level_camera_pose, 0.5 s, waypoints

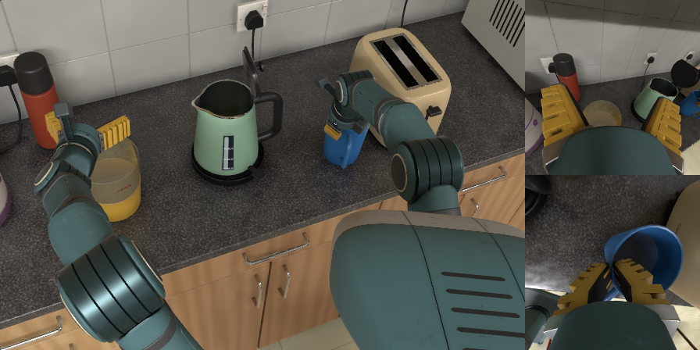R 249 1088 981, -1 95 30, 65 -22 73, 2. L -257 867 776, 2 26 97, 100 0 -2, 87. Camera 1219, 5 79 61, 100 -7 0
R562772495499595530565478573002 L436717444502526597600500498087

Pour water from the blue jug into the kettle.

R561772497504595530576477561000 L436717444503526597600501497087
